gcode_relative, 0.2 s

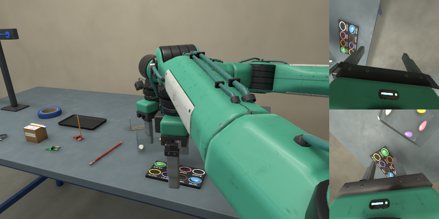R 744 -215 111, 0 2 -100, -51 -86 -1, 50. L 637 -2 162, 0 0 -100, 0 100 0, 110. Camera 559 426 454, 22 -91 -36, -97 -23 -4

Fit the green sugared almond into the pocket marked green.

M2
